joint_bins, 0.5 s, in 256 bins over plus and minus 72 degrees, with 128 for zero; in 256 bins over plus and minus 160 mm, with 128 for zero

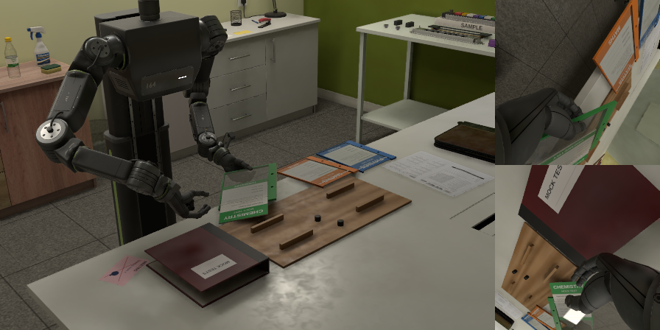R joints 39 48 -50 82 -76 64 -77, 523 -166 137, 6 99 -10, 4 -10 -99, 23, tips 12 21 104, 20 57 105, 5 57 106, -8 34 55, -18 33 50. L joints -45 13 -22 113 -94 -33 -98, 300 180 46, 97 -5 25, -26 -29 92, 1, tips 12 -35 104, 19 -49 105, 5 -49 105, -10 -47 101, -23 -44 91. Torso joints 751. Base. Camera 1776 -1035 920, -71 58 -41, 64 77 -3

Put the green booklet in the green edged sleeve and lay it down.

128 128 128 128 128 128 128 72 128 128 128 128 128 128 128 128 128 128 128 128 128 128 128 139 118 117 117 133 96 139 0 129 128 129 128 128 128 128 128 128 128 128 128 129 127 128 128 128 128 128
